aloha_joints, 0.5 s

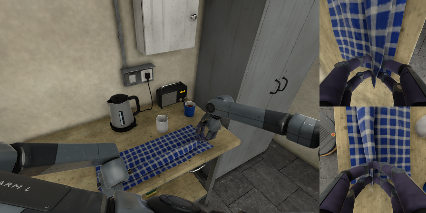R joints 84 -8 -105 48 104 -63 7, 718 203 51, 0 27 -96, 70 69 19, 0, tips 22 -5 176, 22 7 177, -22 8 176, -22 -10 176. L joints 37 121 -79 130 -134 48 -91, 298 588 34, 20 45 -87, -63 -62 -46, 5, tips 22 12 174, 22 -11 174, -22 -10 173, -22 11 174. Torso joints 755. Camera 3 223 748, 78 26 -57, 31 -95 -2
[0.641, 2.107, -1.374, 2.271, -2.340, 0.845, -1.589, 0.03, 0.022, 0.012, 0.174, 0.022, -0.011, 0.174, -0.022, -0.010, 0.173, -0.022, 0.011, 0.174, 1.461, -0.144, -1.825, 0.835, 1.821, -1.103, 0.125, 0.00, 0.022, -0.005, 0.176, 0.022, 0.007, 0.177, -0.022, 0.008, 0.176, -0.022, -0.010, 0.176, 0.755]

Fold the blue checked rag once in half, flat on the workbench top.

[0.621, 2.165, -1.355, 2.303, -2.225, 0.823, -1.662, 0.18, 0.022, 0.024, 0.175, 0.022, -0.019, 0.174, -0.022, -0.020, 0.174, -0.022, 0.020, 0.174, 1.462, -0.142, -1.825, 0.839, 1.821, -1.102, 0.126, 0.00, 0.022, 0.029, 0.154, 0.022, -0.043, 0.140, -0.022, -0.039, 0.142, -0.022, 0.038, 0.143, 0.755]
